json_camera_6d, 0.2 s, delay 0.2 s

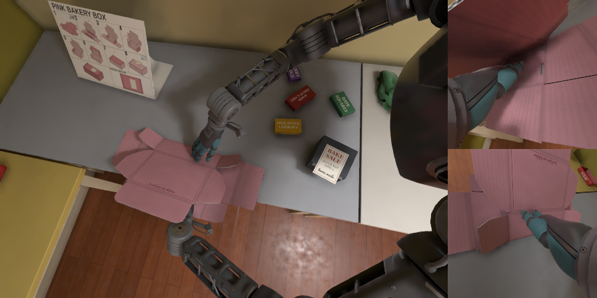R -12 -19 760, 35 17 92, -82 53 21, 33, tips 55 104 74, 30 147 90, 3 157 97, -18 145 98. L -118 180 786, 5 18 98, 19 96 -19, 30, tips 55 -104 74, 26 -143 96, 5 -153 102, -18 -145 97. Base. Camera 1545, -9 -31 -95
{"right": {"position": [-0.012, -0.019, 0.760], "rotation": [0.452, 0.832, -0.322, -0.822, 0.529, 0.212], "gripper": 0.033, "thumb": [0.055, 0.104, 0.074], "index": [0.030, 0.147, 0.090], "middle": [0.003, 0.157, 0.097], "ring": [-0.018, 0.145, 0.098]}, "left": {"position": [-0.118, 0.180, 0.786], "rotation": [0.981, -0.191, -0.013, 0.185, 0.964, -0.189], "gripper": 0.030, "thumb": [0.055, -0.104, 0.074], "index": [0.026, -0.143, 0.096], "middle": [0.005, -0.153, 0.102], "ring": [-0.018, -0.145, 0.097]}, "base": [0.000, 0.000, 0.000]}

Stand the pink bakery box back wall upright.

{"right": {"position": [-0.009, -0.014, 0.767], "rotation": [0.447, 0.838, -0.313, -0.789, 0.534, 0.304], "gripper": 0.028, "thumb": [0.055, 0.104, 0.075], "index": [0.024, 0.145, 0.095], "middle": [0.006, 0.150, 0.105], "ring": [-0.017, 0.145, 0.098]}, "left": {"position": [-0.110, 0.183, 0.792], "rotation": [0.986, -0.164, -0.031, 0.153, 0.960, -0.234], "gripper": 0.015, "thumb": [0.055, -0.104, 0.074], "index": [0.026, -0.143, 0.096], "middle": [0.016, -0.141, 0.114], "ring": [-0.018, -0.145, 0.097]}, "base": [0.000, 0.000, 0.000]}
